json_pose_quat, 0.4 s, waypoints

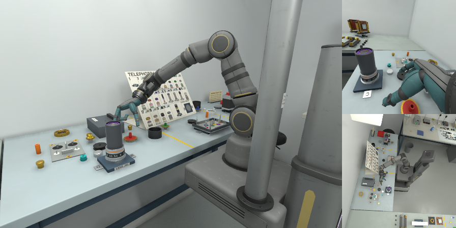R 377 300 90, -52 32 -79, 53 85 0, 52, tips 13 -5 104, 12 84 106, 5 36 62. Base. Camera -226 589 314, 74 -62 -27, -64 -77 2
{"arm": {"position": [0.377, 0.300, 0.090], "rotation": [0.311, -0.261, -0.910, -0.088], "gripper": 0.052, "thumb": [0.013, -0.005, 0.104], "index": [0.012, 0.084, 0.106], "middle": [0.005, 0.036, 0.062]}, "base": [0.000, 0.000, 0.000]}

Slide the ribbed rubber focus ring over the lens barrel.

{"arm": {"position": [0.425, 0.209, 0.111], "rotation": [0.223, -0.287, -0.929, -0.067]}}
